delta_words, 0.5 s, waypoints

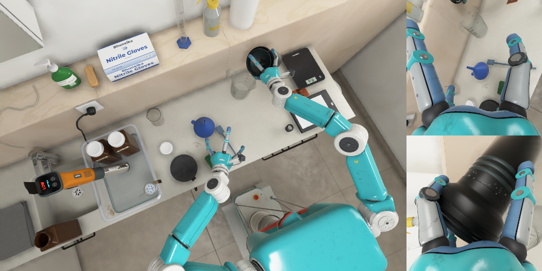R 267 903 549, -20 33 92, -53 76 -39, 114, tips 0 -62 124, 87 0 116, 0 66 124, -81 0 120. L 84 877 168, 18 53 83, 98 0 -22, 126, tips 0 73 123, 96 0 109, 0 -73 123, -96 0 108. Camera 1150, 0 97 23, 100 0 0

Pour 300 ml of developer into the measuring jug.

R left 2 down 1 near 2 tipaway 3 tipright 3 close 15t500537498i495500503m500441492r496500497 L near 1 tipaway 0t500501500i500500500m500499501r500500500
